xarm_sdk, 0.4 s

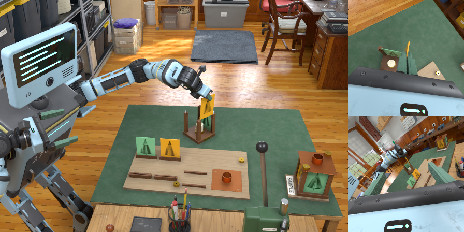R 406 -139 415, 48 87 -7, 81 -47 -35, 110. L 649 511 237, 27 61 -75, 91 -41 0, 2. Base. Camera 1130 -783 1028, -39 75 -54, 89 45 -2
right.set_servo_cartesian([405.5, -138.6, 414.7, -100.9, -68.8, -18.8])
right.set_gripper_position(850)
left.set_servo_cartesian([648.9, 511.4, 237.1, -179.7, -41.8, 65.6])
left.set_gripper_position(16)
base.move(0.0, 0.0, 0.0)

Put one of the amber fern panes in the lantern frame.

right.set_servo_cartesian([405.4, -138.6, 414.8, -100.8, -68.8, -18.8])
left.set_servo_cartesian([648.6, 510.1, 230.5, -180.3, -43.5, 66.0])
left.set_gripper_position(1)
base.move(0.1, 0.0, 0.0)
